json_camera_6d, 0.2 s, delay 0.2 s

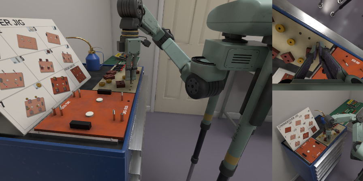R -26 -62 591, -2 91 42, 40 40 -83, 7. Base. Camera 260, 3 -90 -43
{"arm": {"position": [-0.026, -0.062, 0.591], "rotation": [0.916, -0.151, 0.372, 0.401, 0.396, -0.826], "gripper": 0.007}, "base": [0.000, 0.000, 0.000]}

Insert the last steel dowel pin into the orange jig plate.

{"arm": {"position": [-0.026, -0.083, 0.542], "rotation": [0.959, -0.098, 0.267, 0.283, 0.415, -0.865], "gripper": 0.000}, "base": [0.000, 0.000, 0.000]}
